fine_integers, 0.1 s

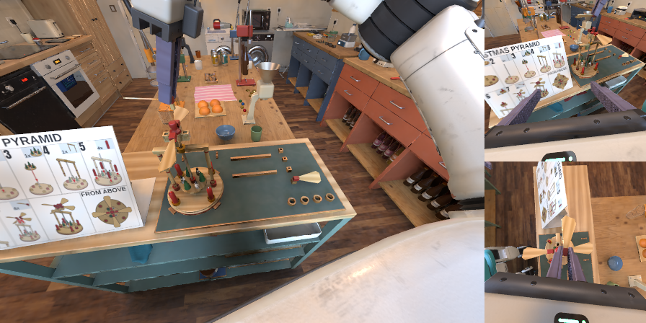R 518 1 345, 15 32 -93, 90 -44 -1, 13. L 306 345 261, 65 -51 -56, -54 -83 12, 128. Base. Head -21 47. Camera 145 -28 496, 64 -24 -73, -35 -94 0
51752,119,34504,-24657,-15433,-4515,1294,30568,34490,26107,24127,-6338,12089,12800,0,0,0,-3601,8131

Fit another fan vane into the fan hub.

50836,2911,32000,-23191,-17216,-4421,0,30564,34457,26123,24118,-6345,12087,12800,0,5,1,-3596,8130
